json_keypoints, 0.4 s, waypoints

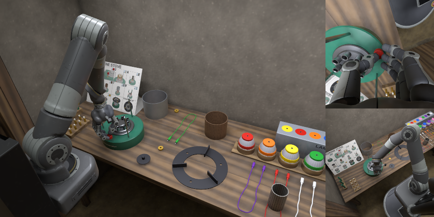R 455 152 903, 0 0 -100, -86 50 0, 5, tips 0 -14 174, 30 14 178, 0 15 178, -30 14 178. Base. Camera -260 -648 1764, 69 43 -58, 47 -88 -8
{"arm": {"points": [455.3, 152.0, 1023.3, 466.1, 146.0, 903.3, 444.3, 158.6, 903.4], "thumb": [0.0, -13.8, 174.0], "index": [30.3, 14.3, 177.6], "middle": [0.0, 14.8, 177.8], "ring": [-30.3, 14.3, 177.6]}, "base": [0.0, 0.0, 0.000]}

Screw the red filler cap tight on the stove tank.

{"arm": {"points": [456.8, 150.8, 1019.7, 459.7, 135.8, 899.5, 453.3, 168.9, 899.9], "thumb": [0.0, -22.0, 178.1], "index": [30.3, 14.7, 177.8], "middle": [0.0, 14.6, 177.7], "ring": [-30.3, 14.7, 177.8]}}
